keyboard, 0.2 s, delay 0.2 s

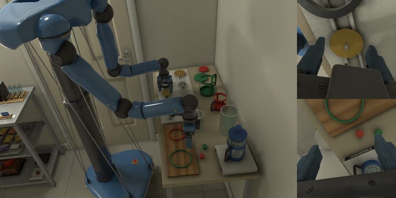R 89 943 826, 0 100 0, 27 0 96, 94. L -13 1103 1421, -1 100 -1, 92 0 -40, 75. Base. Camera 1136, -8 63 77, 99 12 0

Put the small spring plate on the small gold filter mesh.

L> d37 r5 w22 q1 z5
